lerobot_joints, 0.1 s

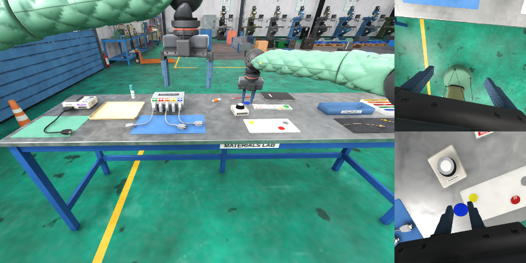R joints 105 23 -107 66 -78 80 -140, 1013 -135 123, 13 0 -99, 0 -100 0, 31. L joints 119 41 -91 113 117 -98 74, 634 105 322, 0 0 -100, 0 -100 0, 110. Torso joints 511. Camera 153 13 471, 83 11 -54, 13 -99 0
{"right_j1.pos": 105.1, "right_j2.pos": 23.5, "right_j3.pos": -107.0, "right_j4.pos": 65.6, "right_j5.pos": -78.4, "right_j6.pos": 79.8, "right_j7.pos": -139.8, "right_grip.pos": 28, "left_j1.pos": 119.2, "left_j2.pos": 40.7, "left_j3.pos": -91.1, "left_j4.pos": 112.7, "left_j5.pos": 117.0, "left_j6.pos": -97.8, "left_j7.pos": 73.5, "left_grip.pos": 100, "t1.pos": 511.4}

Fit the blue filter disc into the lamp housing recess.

{"right_j1.pos": 103.3, "right_j2.pos": 17.4, "right_j3.pos": -106.3, "right_j4.pos": 56.3, "right_j5.pos": -79.7, "right_j6.pos": 78.3, "right_j7.pos": -142.5, "right_grip.pos": 24, "left_j1.pos": 119.2, "left_j2.pos": 40.8, "left_j3.pos": -91.0, "left_j4.pos": 112.8, "left_j5.pos": 117.0, "left_j6.pos": -97.8, "left_j7.pos": 73.6, "left_grip.pos": 100, "t1.pos": 511.5}
